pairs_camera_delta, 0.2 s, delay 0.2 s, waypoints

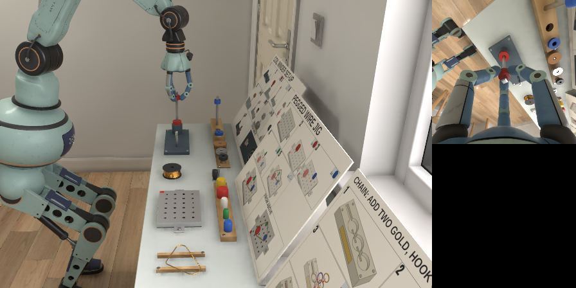R -131 -159 1490, -1 91 40, 56 34 -76, 16, tips 0 -15 146, 14 8 146, -14 8 146. Base. Camera 1357, 2 -92 -40

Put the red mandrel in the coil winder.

position x=+0 y=+8 z=+6 rotation rx=-0.7 ry=+0.2 rz=+0.2 grip=-14 thumb thumb_x=+0 thumb_y=+15 thumb_z=-8 index index_x=-19 index_y=-11 index_z=-12 middle middle_x=+20 middle_y=-11 middle_z=-13 | base forward=+0 left=+0 turn_left=+0.0
